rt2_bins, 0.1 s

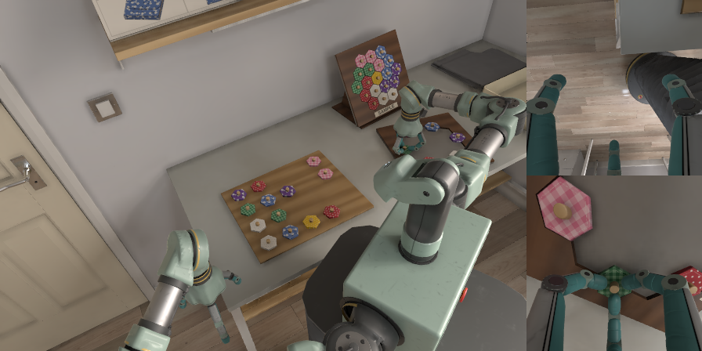R 276 -636 815, 0 0 -100, -75 66 0, 23, tips 0 -19 132, 17 10 132, -17 10 132. L 375 252 959, 0 0 -100, 0 -100 0, 142, tips 0 82 147, 71 -41 147, -71 -41 147. Base. Camera -57 435 1781, 51 -50 -70, -78 -61 -14

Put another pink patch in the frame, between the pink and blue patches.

0 128 128 129 128 128 128 213 128 128 128 128 128 128 128 128 128 128 128 128 128 128 128 0 128 128 128 128 128 128 128 128 128 128 128 128
